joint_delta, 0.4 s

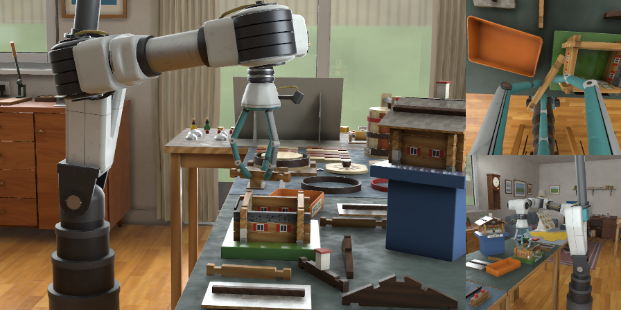R joints 108 26 -94 113 -81 88 26, 405 7 119, 1 -1 -100, -49 -87 0, 26, tips 0 -7 200, 22 13 198, -22 14 199. Torso joints 252. Base. Camera 432 -1606 425, -5 99 -16, 100 6 1

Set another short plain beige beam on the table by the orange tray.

R498396471482489455896485t500508497i498494499m502494499 B500500500
